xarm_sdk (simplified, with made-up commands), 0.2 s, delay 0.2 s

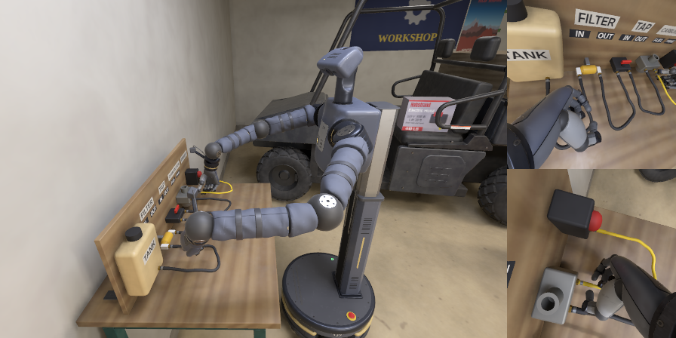R 665 78 61, 39 56 -73, -14 -75 -65, 11, tips 17 28 107, 17 65 108, 6 43 74, -10 40 66, -22 39 59. L 563 416 117, -32 -70 -64, -90 3 43, 11, tips 18 -28 107, 17 -65 108, 7 -43 74, -10 -40 66, -22 -39 59. Base. Camera 375 1025 655, 4 -90 -44, -100 -3 -2
right.set_servo_cartesian([665.3, 78.4, 61.4, -138.4, -12.6, -21.3])
right.set_gripper_position(95)
right.move_thumb(17.5, 28.5, 106.6)
right.move_index(17.3, 65.4, 108.4)
right.move_middle(6.0, 43.1, 73.8)
right.move_ring(-10.0, 40.1, 66.1)
right.move_little(-21.7, 38.8, 59.2)
left.set_servo_cartesian([562.8, 415.8, 116.6, 146.5, -39.6, -68.8])
left.set_gripper_position(96)
left.move_thumb(17.7, -28.5, 106.5)
left.move_index(17.4, -65.1, 107.9)
left.move_middle(6.6, -43.4, 73.9)
left.move_ring(-9.9, -39.8, 66.0)
left.move_little(-21.5, -39.4, 59.5)
base.move(0.0, 0.0, 0.0)

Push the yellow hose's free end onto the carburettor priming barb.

right.set_servo_cartesian([661.7, 74.0, 68.4, -138.3, -12.6, -21.3])
right.set_gripper_position(94)
right.move_thumb(17.5, 28.4, 106.7)
right.move_index(17.3, 65.5, 107.7)
right.move_middle(5.8, 42.5, 73.4)
right.move_ring(-10.0, 40.1, 66.4)
right.move_little(-21.2, 38.9, 59.0)
left.set_servo_cartesian([554.4, 421.8, 121.1, 149.5, -40.9, -68.3])
left.move_thumb(17.6, -28.0, 106.6)
left.move_index(17.3, -64.9, 107.9)
left.move_middle(6.6, -43.5, 74.1)
left.move_little(-21.0, -39.3, 58.8)
base.move(0.1, 0.0, 0.0)
